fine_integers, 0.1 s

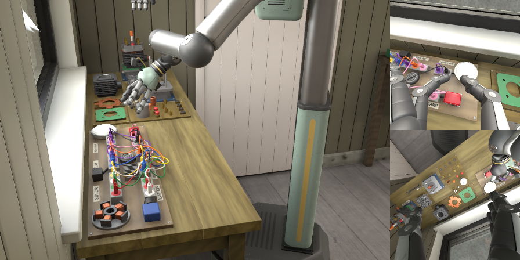R 546 40 455, 0 0 -100, 0 100 0, 126, tips 0 -75 145, 23 74 147, 0 74 147, -23 74 147. L 544 312 158, 63 48 -62, 58 -81 -4, 19, tips 0 19 145, 23 -102 130, 0 -18 147, -23 -101 130. Base. Camera -33 1587 686, 22 -88 -43, -97 -24 -1
54555,3992,45455,0,-31395,31,12610,0,-7530,14510,2303,7362,14674,0,7362,14674,-2303,7362,14674,54390,31210,15794,-24661,-7616,-11823,1944,0,1936,14514,2303,-10174,13001,0,-1778,14682,-2303,-10126,13042,0,0,0

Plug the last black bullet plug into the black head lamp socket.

54613,3950,45436,-11,-31399,22,12610,0,-7528,14510,2303,7361,14675,0,7361,14675,-2303,7361,14675,49704,33388,16372,-24019,-7857,-12456,1932,0,1974,14526,2303,-10337,12888,0,-1814,14673,-2303,-10346,12826,-2,4,2
